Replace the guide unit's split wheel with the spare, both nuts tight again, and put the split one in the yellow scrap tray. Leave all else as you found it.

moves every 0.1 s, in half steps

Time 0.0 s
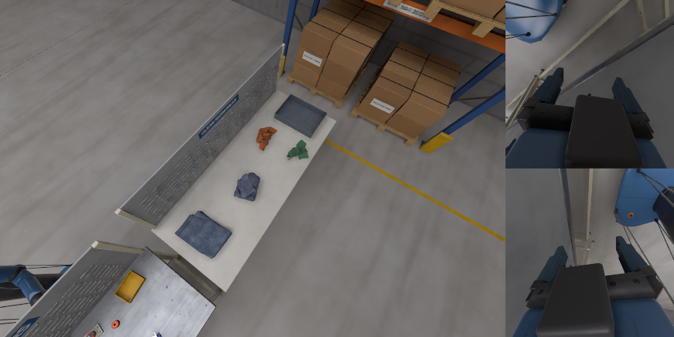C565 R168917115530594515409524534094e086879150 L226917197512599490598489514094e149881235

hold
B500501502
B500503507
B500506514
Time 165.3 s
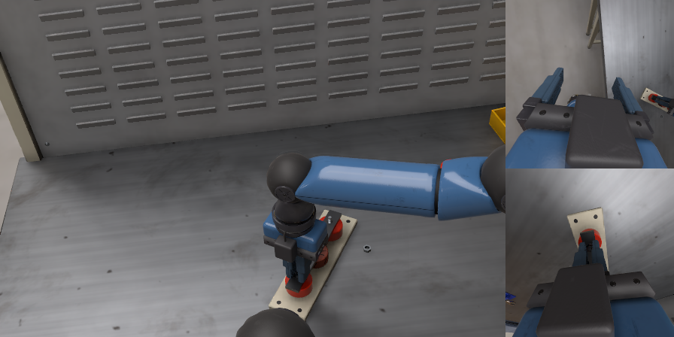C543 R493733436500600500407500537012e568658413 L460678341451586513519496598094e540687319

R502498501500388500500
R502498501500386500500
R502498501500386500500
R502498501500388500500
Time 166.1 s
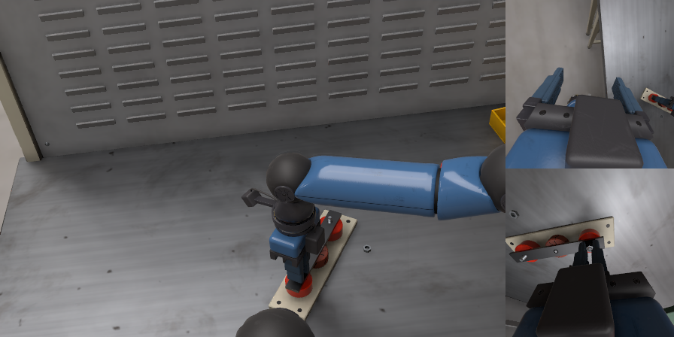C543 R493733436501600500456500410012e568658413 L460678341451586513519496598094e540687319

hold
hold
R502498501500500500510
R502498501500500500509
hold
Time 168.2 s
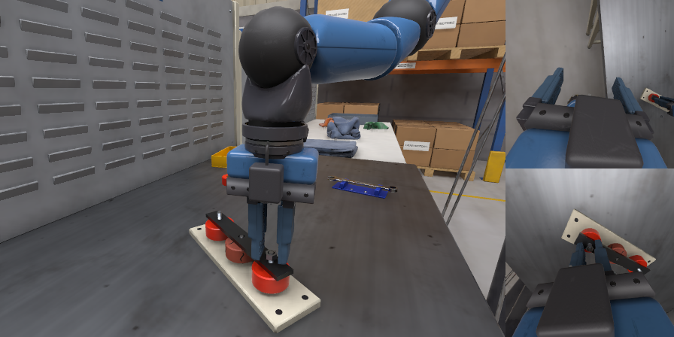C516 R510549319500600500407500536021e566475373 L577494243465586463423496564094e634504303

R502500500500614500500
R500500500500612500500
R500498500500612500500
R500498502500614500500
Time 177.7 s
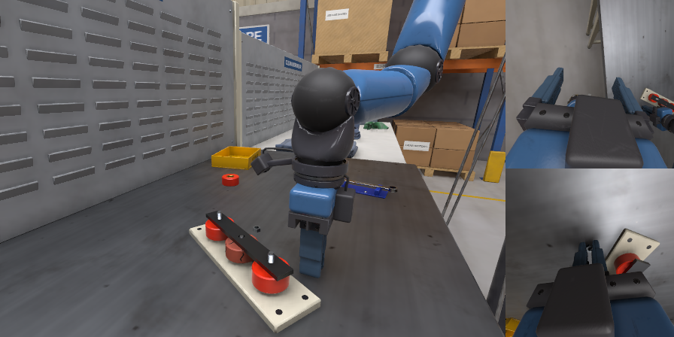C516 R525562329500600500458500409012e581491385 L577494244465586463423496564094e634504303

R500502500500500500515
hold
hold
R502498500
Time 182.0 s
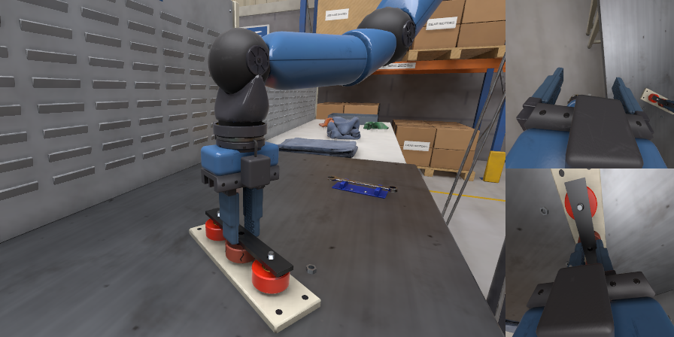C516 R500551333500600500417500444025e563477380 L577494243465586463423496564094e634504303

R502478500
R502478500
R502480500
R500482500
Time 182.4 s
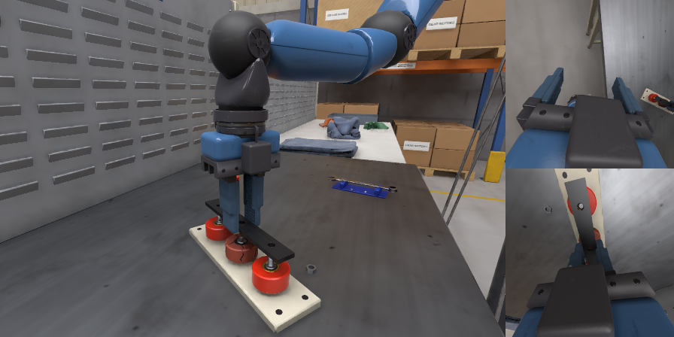C516 R500546333500600500417500444025e563478381 L577494243465586463423496564094e634504303

hold
hold
hold
R515496510
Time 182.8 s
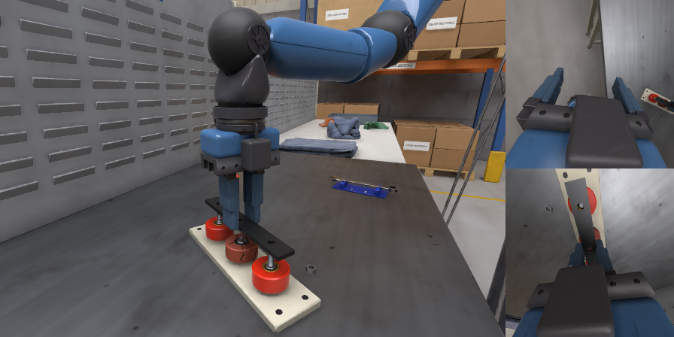C516 R500546333500600500417500444025e563478381 L577494243465586463423496564094e634504303

R535494524
R559494539
R575492550
R583496555
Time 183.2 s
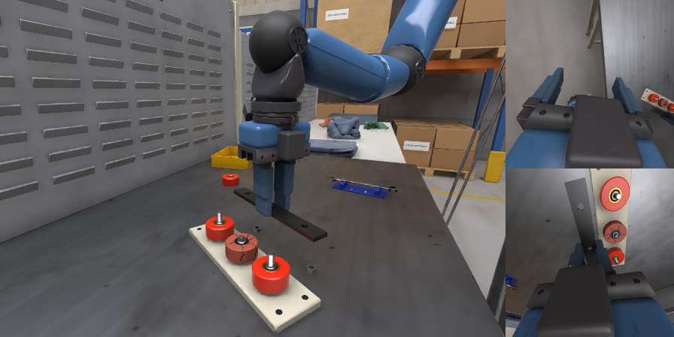C516 R514544342500600500417500444025e575491390 L577494243465586463423496564094e634504303

R579506553
R563530540
R540554526
R520564513
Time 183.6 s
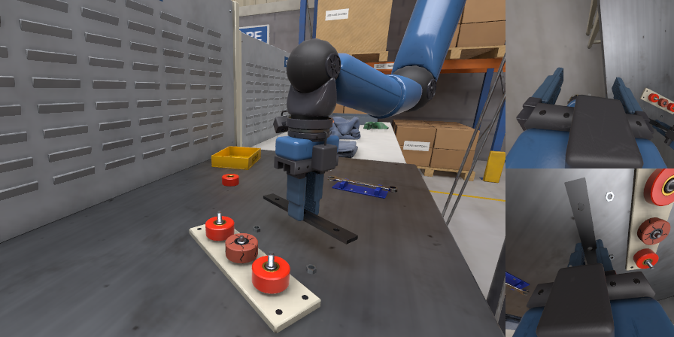C516 R526553350500600500417500444025e588499399 L578494244465586463423496564094e634504303

R505562505
R500546500
R500526500
R502510500
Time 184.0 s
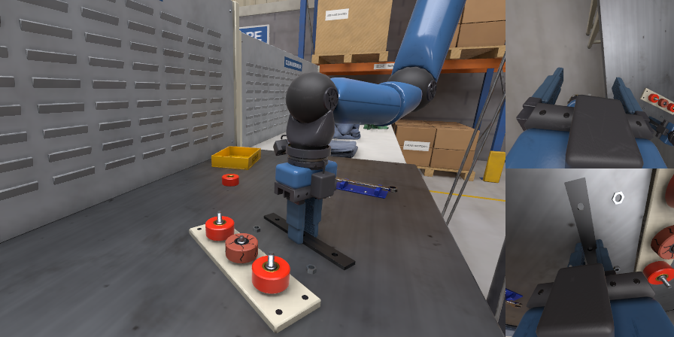C516 R526562351500600500417501444025e589500400 L577494243465586463423496564094e634504303

hold
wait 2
R500498500500500500513
hold
R500498500
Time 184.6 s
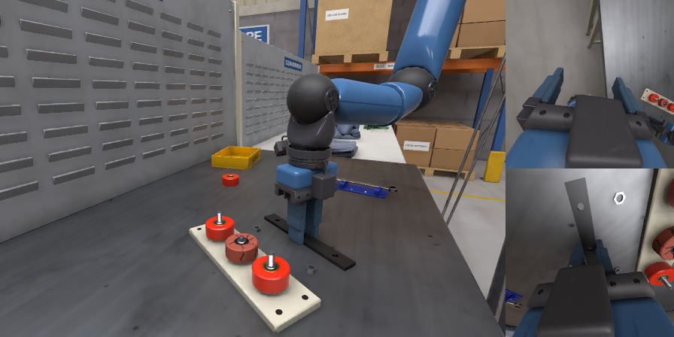C516 R526562351500600500417500444025e589500400 L577494243465586463423496564094e634504303

hold
hold
hold
R500498500
R500482500500496500500
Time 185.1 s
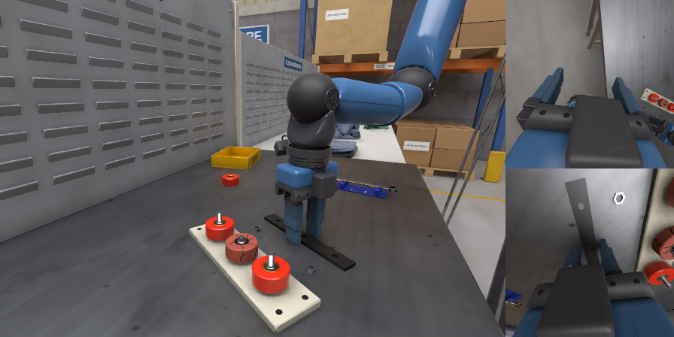C516 R526562351500600500417500444038e589500400 L577494243465586463423496564094e634504303

R498460500499488504500
R489436494498464514500
R478422486498436524520
R460430474502420529500
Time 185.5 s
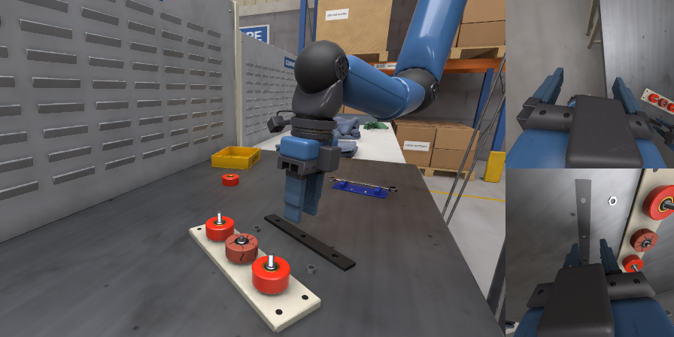C516 R523549349490599498436492423038e591500400 L577494243465586463423496564094e634504303

R441448461505414533500
R426472452511412536500
R421492449515416537500
R426502452515428533500
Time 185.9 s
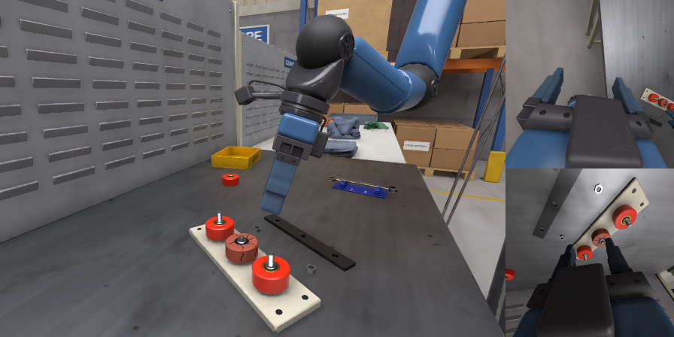C516 R508542339468594491500490400058e587498396 L577494243465586463423496564094e634504303

R440510458514444526500
R463520474509466518500
R485526492505486509500
R498518500
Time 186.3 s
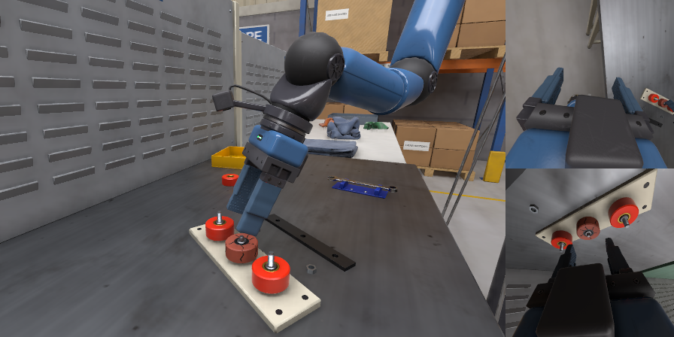C516 R499546333459590488529500404058e584496393 L577494243465586463423496564094e634504303

hold
hold
hold
R502512500
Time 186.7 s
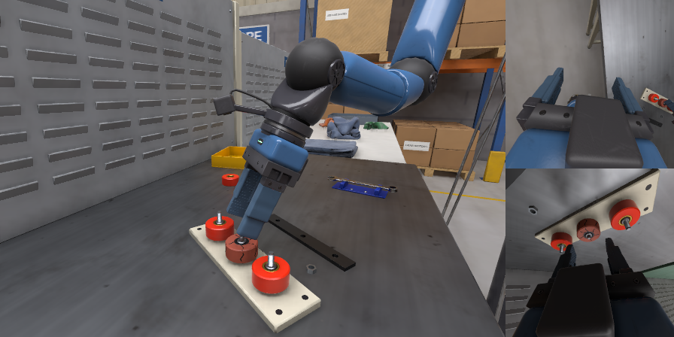C516 R500546333458590488529500404058e584496393 L577494243465586463423496564094e634504303

R502524500
R502532500
R500534500
R500530500
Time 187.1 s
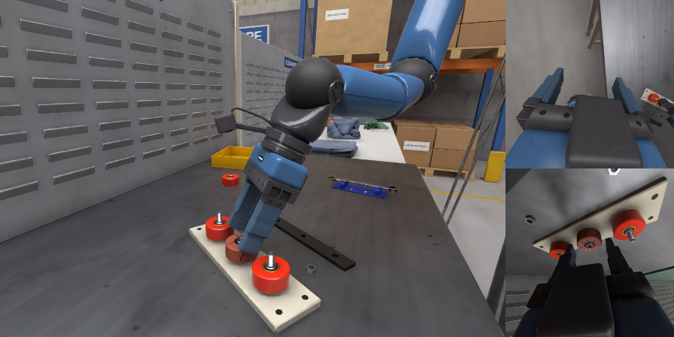C516 R500553333459590488529500404058e584496393 L577494243465586463423496564094e634504303

R500522500
hold
hold
hold
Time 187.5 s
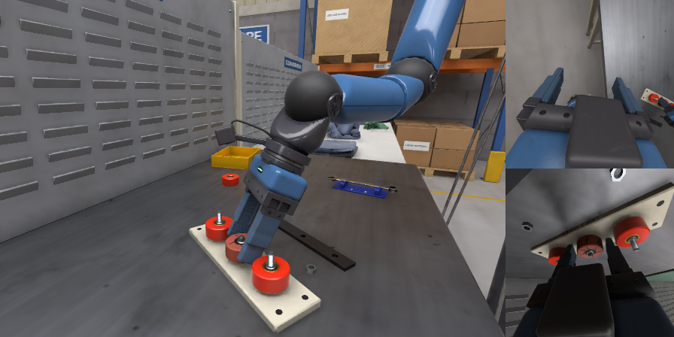C516 R500556333459590488529500404058e584496393 L577494243465586463423496564094e634504303

R502500500500500500460
R500500500500500500460
R500500500500500500460
R500500502500500500460
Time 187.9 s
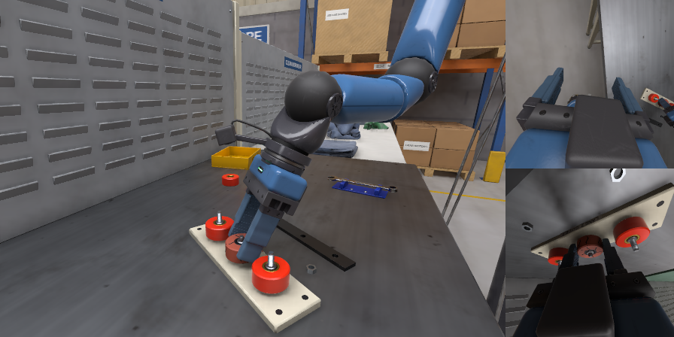C516 R500556333459590488529500404047e584496393 L577494243465586463423496564094e634504303

R500500502500500500490
R500500500500500500490
R500500500500500500490
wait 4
R500484500
R500464500
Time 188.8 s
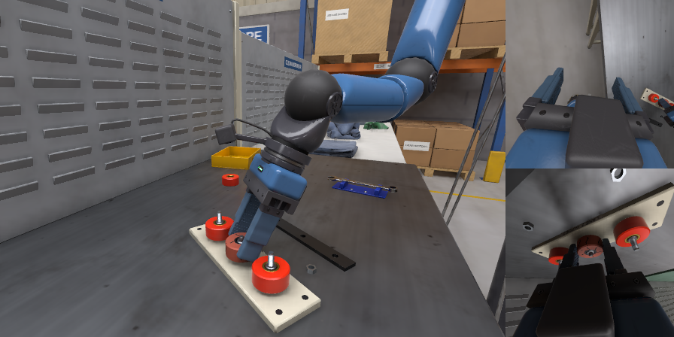C516 R500555333459590488529500404047e584496393 L577494243465586463423496564094e634504303

R500448502
R500444510500502500500
R499448534500508498500
R497458562500512498500
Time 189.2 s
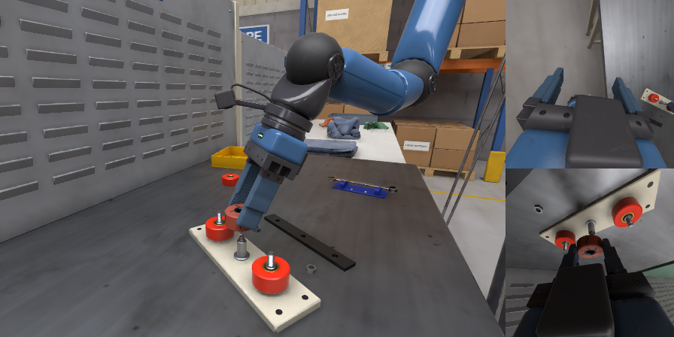C516 R500543336459590489526500404047e585497395 L577494243465586463423496564094e634504303

R493474586500516498500
R493490600501518496500
R492496606501520496500
R494498606501522496500
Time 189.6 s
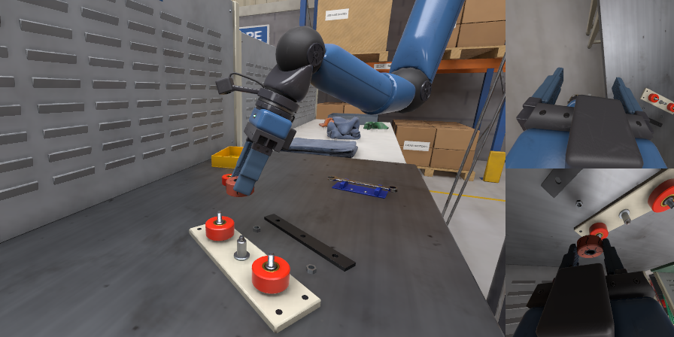C516 R498540358460591494513499401047e588500403 L577494244465586463423496564094e634504303

R494500604501522496500
R494502604500522498500
R492500604502522498500
R494500604502524498500
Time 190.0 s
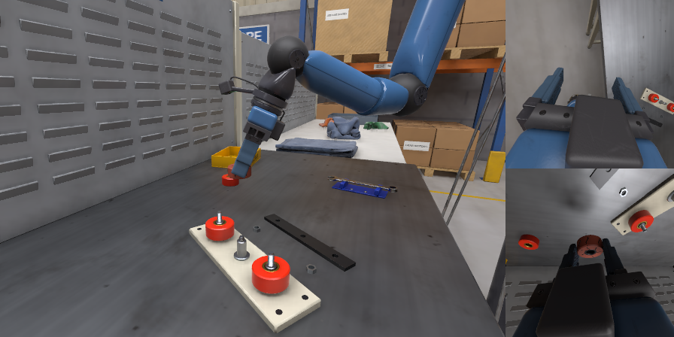C516 R496540381461592501496499400047e591502411 L577494243465586463423496564094e634504303

R494498604502524498500
R494500604502524498500
R492498604502524498500
R492498604502526500500
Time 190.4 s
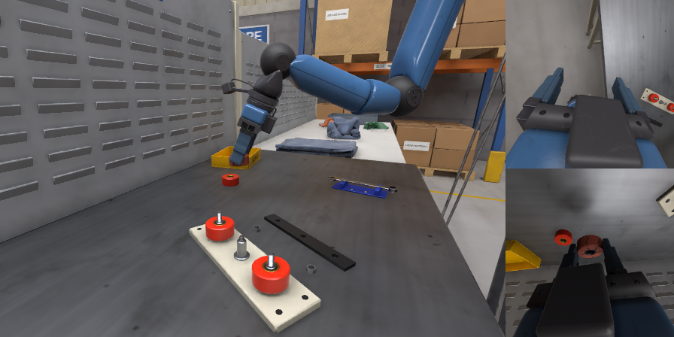C516 R495540404464593508478500402047e592503416 L577494243465586463423496564094e634504303

R494500604502526500500
R494500604502524500500
R494498604502524500500
R494498604502524502500
